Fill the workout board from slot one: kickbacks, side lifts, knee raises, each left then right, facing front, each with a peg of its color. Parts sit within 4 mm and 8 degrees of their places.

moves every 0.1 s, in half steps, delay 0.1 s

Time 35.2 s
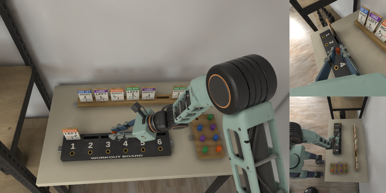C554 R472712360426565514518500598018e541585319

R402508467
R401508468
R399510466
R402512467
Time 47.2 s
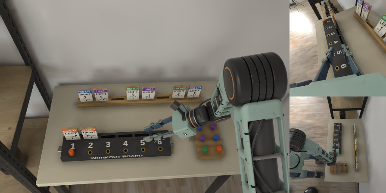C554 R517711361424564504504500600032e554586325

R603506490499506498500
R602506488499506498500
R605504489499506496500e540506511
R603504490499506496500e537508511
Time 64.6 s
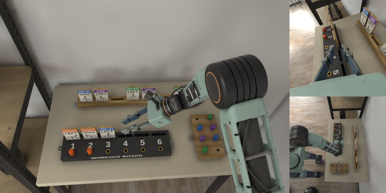C554 R495710370424564498497500600032e547589326

R603504511499508498500e535498508
R604506513499508498500
R603508511499510498500
R604506513500510497500
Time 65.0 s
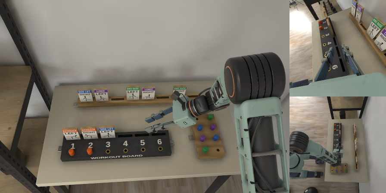C554 R517711373424565503504500600032e556589328

R604506513499508496500
R604504513499508498500
R604506513499510498500
R605506511500510497500e539514512
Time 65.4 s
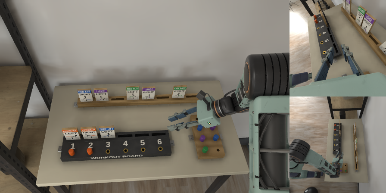C554 R540712376426566508511500599032e566591331

R604508513500510497500
R598510512499508498500
R583518509499506498500
R562522509
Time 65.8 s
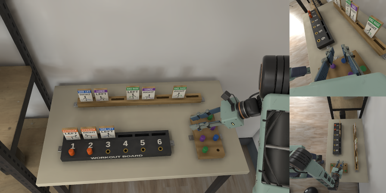C554 R562714378427567512517501598032e575595334

R532516504
R511506501
hold
hold
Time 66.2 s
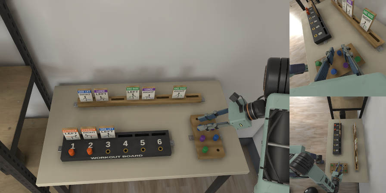C554 R566716378427567513517500598032e578598336

R500514503
R500528503499502498500
R501532502
R500526500
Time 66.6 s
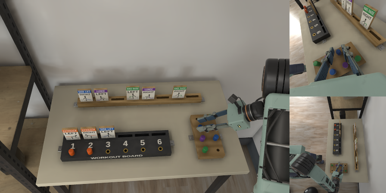C554 R566721379428568513518501598032e578601338

R500514500
hold
hold
R500500500500500500468
hold
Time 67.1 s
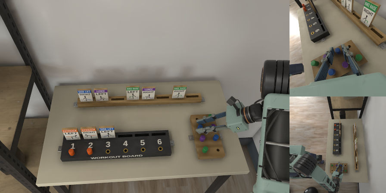C554 R566723379428568513518501598032e578602338

hold
hold
hold
hold
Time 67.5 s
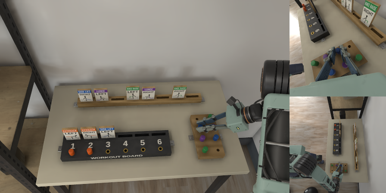C554 R566723379428568513518501598018e578602338

hold
hold
R500480500
R499456498
R489436496
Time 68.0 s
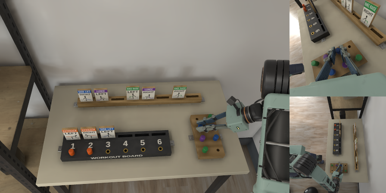C554 R566720379428568513518501598018e578599336

R472430492e472446463
R443446485e459450463
R416472476e455460467
R402492472
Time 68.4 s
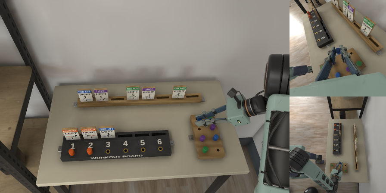C554 R557708376428568513518501598018e570588328

R403500471
R403504471
R402506472
R405506472
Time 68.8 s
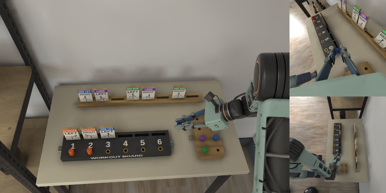C554 R535708370428568513518501598018e561583323

R403508471
R402510472e453494484
R402510472
R403510471
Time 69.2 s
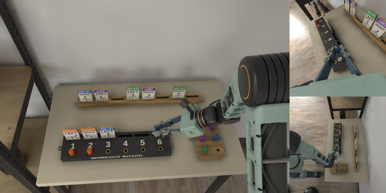C554 R514710364428568513518501598018e552582319

R405508472
R402508472
R400510471
R403512471
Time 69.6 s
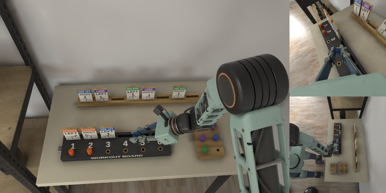C554 R492712358428568513518501598018e543582317

R409514471
R423520476
R443524482
R470516491
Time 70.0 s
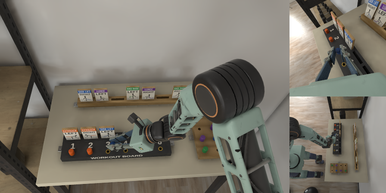C554 R473716352428568513518501598018e534585316

hold
hold
hold
hold
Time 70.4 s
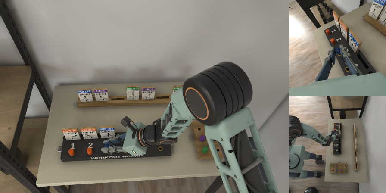C554 R471717351428568513518500598018e533586316

hold
R500504500
R500508500
R499516498
R502522499
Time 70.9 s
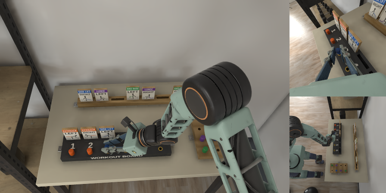C554 R471718351428568513518500598018e532588317

R500522500
R500518500
R500510500
hold
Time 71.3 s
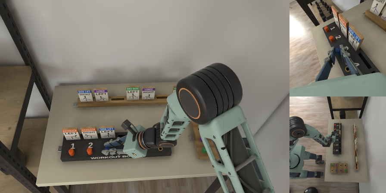C554 R471723351428568513518501598018e530591319

hold
R500500500500500500513
hold
hold
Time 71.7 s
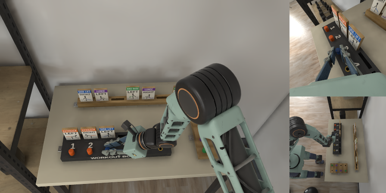C554 R471723351428568513518500598025e530591319

hold
hold
hold
R507464499
R512428498
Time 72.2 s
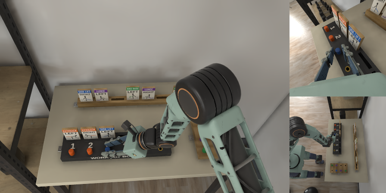C554 R472720351428568513518500598032e532588317

R516408497500498500500
R511410504501494502500
R490436535500490503500
R465464568500490503500
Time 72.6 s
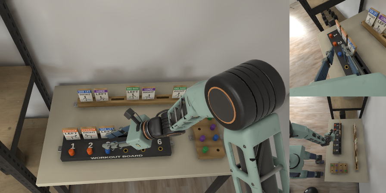C554 R473702354426567511515500599032e541577309

R454488585500490503500e481532537
R450494588501490504500e472544544
R452498586501490504500
R452498589501490504500
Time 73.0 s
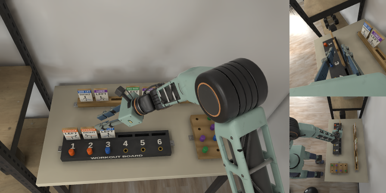C554 R462700372425566504506501600032e536586318

R450498590501490504500
R450498588501492504500
R452498586503492503500
R450496588501492504500
